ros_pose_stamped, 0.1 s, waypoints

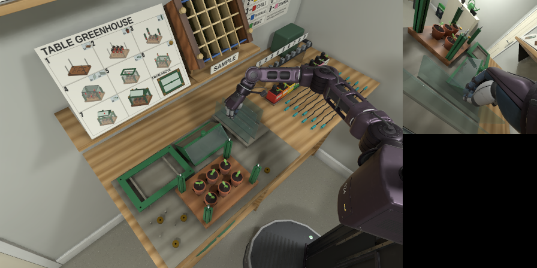R 536 -315 117, 0 0 -100, 49 87 0, 0, tips 13 35 104, 19 45 105, 7 45 105, -8 33 50, -18 33 45. Base. Camera 433 410 926, 20 -57 -80, -94 -35 2
pose: {position: {x: 0.5357, y: -0.3148, z: 0.1166}, orientation: {x: 0.256, y: 0.967, z: 0.001, w: 0.002}}
gripper: {position: 0.0000}
thumb: {thumb_x: 0.0126, thumb_y: 0.0347, thumb_z: 0.1045}
index: {index_x: 0.0195, index_y: 0.0453, index_z: 0.1052}
middle: {middle_x: 0.0066, middle_y: 0.0451, middle_z: 0.1053}
ring: {ring_x: -0.0080, ring_y: 0.0334, ring_z: 0.0495}
little: {little_x: -0.0175, little_y: 0.0326, little_z: 0.0451}
base: {forward: 0.0000, left: 0.0000, turn_left: 0.000}

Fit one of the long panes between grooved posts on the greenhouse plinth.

pose: {position: {x: 0.5356, y: -0.3147, z: 0.1162}, orientation: {x: 0.256, y: 0.967, z: 0.002, w: -0.002}}
gripper: {position: 0.0005}
thumb: {thumb_x: 0.0146, thumb_y: 0.0527, thumb_z: 0.0967}
index: {index_x: 0.0178, index_y: 0.0364, index_z: 0.1014}
middle: {middle_x: 0.0048, middle_y: 0.0370, middle_z: 0.1012}
ring: {ring_x: -0.0081, ring_y: 0.0342, ring_z: 0.0481}
little: {little_x: -0.0162, little_y: 0.0310, little_z: 0.0482}
base: {forward: -0.0003, left: -0.0005, turn_left: 0.000}
